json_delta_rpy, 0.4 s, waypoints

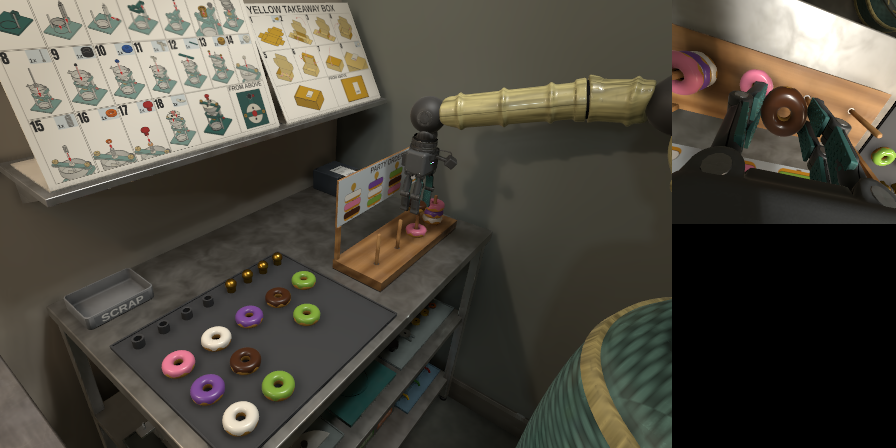R 802 -272 151, -1 1 -100, -38 93 1, 49. Base. Camera 30 417 647, 75 -44 -49, -48 -87 4

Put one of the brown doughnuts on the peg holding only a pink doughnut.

{"arm": {"position": {"x": 28.4, "y": -40.2, "z": 0.1}, "rotation": {"roll": -0.3, "pitch": -0.3, "yaw": 0.0}, "grip": 0.43}}
